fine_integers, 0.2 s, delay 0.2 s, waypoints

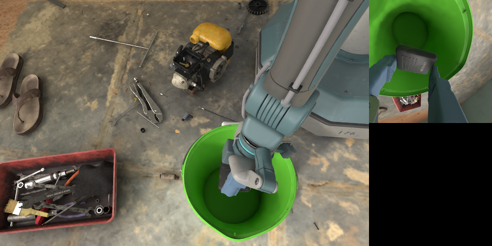R 336 491 272, 22 35 -91, -3 93 35, 71. Camera 358 588 819, 16 -39 -91, -98 -13 -11
33642,49130,27160,93,28707,5306,7088

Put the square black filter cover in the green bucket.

33581,48989,17951,118,28669,5321,6100
